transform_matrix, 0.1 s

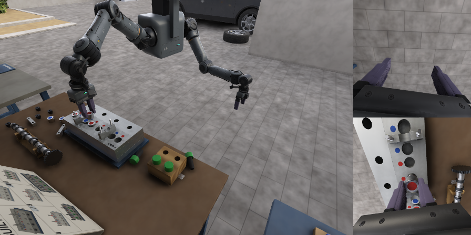R 328 -788 1035, 0 0 -100, 19 -98 0, 29. L 615 183 732, 0 0 -100, 0 100 0, 94. Base. Camera 1057 -1025 1526, -53 59 -61, 74 67 1
right matrix: 0.981 0.194 -0.001 0.328 0.194 -0.981 -0.004 -0.788 -0.002 0.003 -1.000 1.035; gripper: 0.029
left matrix: -1.000 0.000 0.000 0.615 0.000 1.000 0.001 0.183 0.000 0.001 -1.000 0.732; gripper: 0.094
base: 0.000 0.000 0.000

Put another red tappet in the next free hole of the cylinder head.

right matrix: 0.988 0.155 0.005 0.357 0.155 -0.988 -0.004 -0.782 0.005 0.005 -1.000 1.011; gripper: 0.000
left matrix: -1.000 0.000 0.000 0.615 0.000 1.000 0.000 0.183 0.000 0.000 -1.000 0.732
